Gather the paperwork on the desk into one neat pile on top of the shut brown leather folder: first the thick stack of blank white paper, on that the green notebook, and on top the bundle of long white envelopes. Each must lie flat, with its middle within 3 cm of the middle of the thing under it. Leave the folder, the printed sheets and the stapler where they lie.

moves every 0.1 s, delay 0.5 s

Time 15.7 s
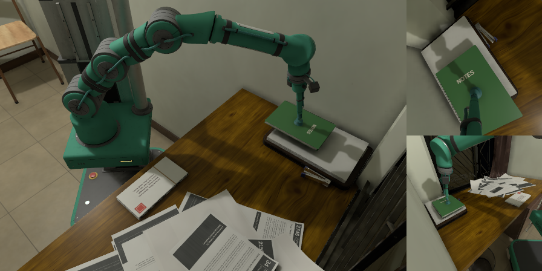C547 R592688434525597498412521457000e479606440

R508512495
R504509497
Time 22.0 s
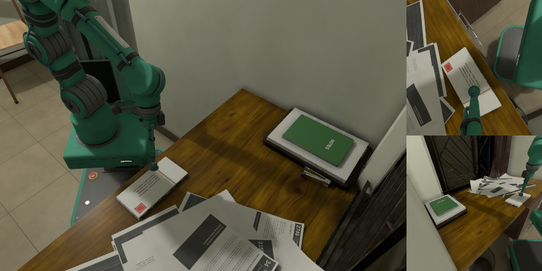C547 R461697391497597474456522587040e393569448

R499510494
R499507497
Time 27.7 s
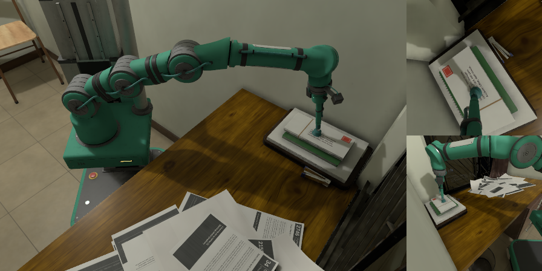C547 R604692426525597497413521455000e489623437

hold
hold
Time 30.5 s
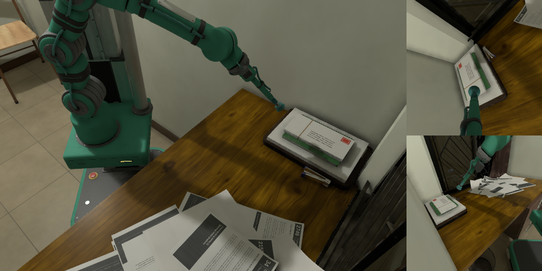C547 R564662430570571493435560453040e422571443

hold
hold
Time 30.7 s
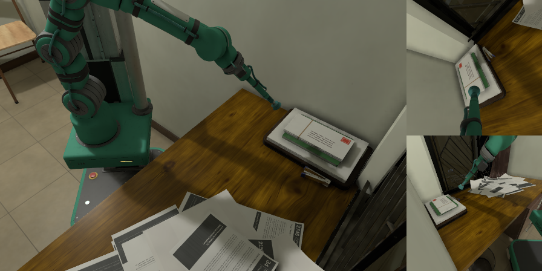C547 R562661430571570493435560453040e419570444

R499498500
hold
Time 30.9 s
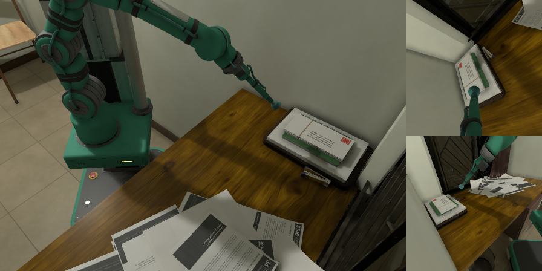C547 R562661430570571493435560453040e419570444

hold
hold
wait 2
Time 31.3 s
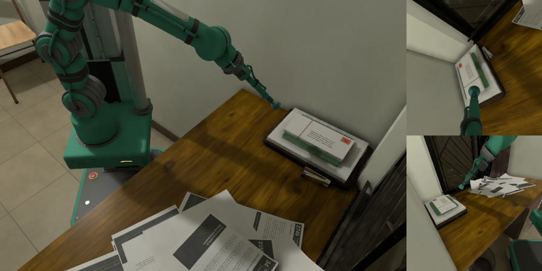C547 R562661430570571493435560453040e419570444

hold
hold
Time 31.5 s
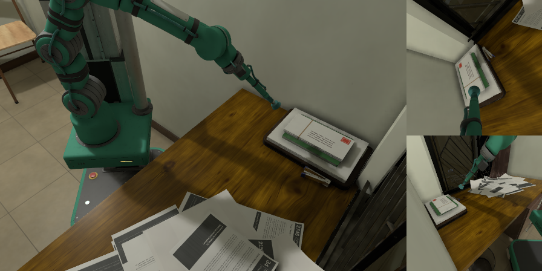C547 R562661430570571493435560453040e419570444

hold
hold
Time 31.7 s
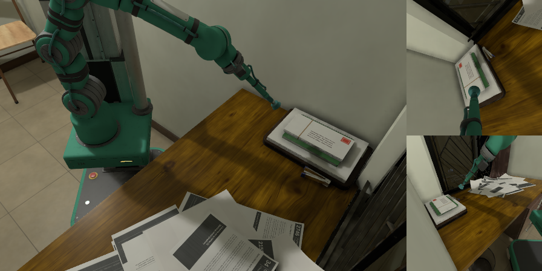C547 R562661430570571493435560453040e419570444

hold
hold
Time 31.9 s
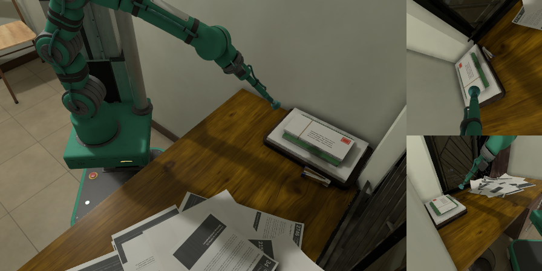C547 R562661430570571493435560453040e419570444

hold
hold
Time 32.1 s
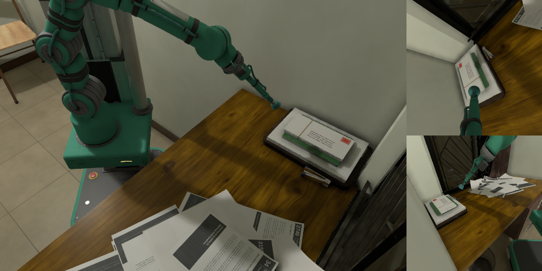C547 R562661430570571493435560453040e419570444

done
